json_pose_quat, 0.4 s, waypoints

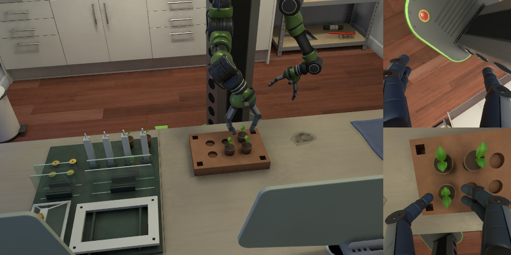R 482 -403 843, 23 -12 -97, -43 -90 1, 50, tips 0 -34 145, 12 33 147, -12 33 147. L 78 217 561, -28 -20 -94, -77 -53 34, 126, tips 0 75 145, 12 -74 147, -12 -74 147. Base. Camera 1222 -1052 1640, -67 39 -63, 53 85 -3
{"right": {"position": [0.482, -0.403, 0.843], "rotation": [0.032, 0.967, -0.221, 0.127], "gripper": 0.050, "thumb": [0.000, -0.034, 0.145], "index": [0.012, 0.033, 0.147], "middle": [-0.012, 0.033, 0.147]}, "left": {"position": [0.078, 0.217, 0.561], "rotation": [0.154, 0.872, -0.458, -0.080], "gripper": 0.126, "thumb": [0.000, 0.075, 0.145], "index": [0.012, -0.074, 0.147], "middle": [-0.012, -0.074, 0.147]}, "base": [0.000, 0.000, 0.000]}

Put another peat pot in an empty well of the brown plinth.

{"right": {"position": [0.426, -0.452, 0.893], "rotation": [0.046, 0.935, -0.329, 0.122]}}
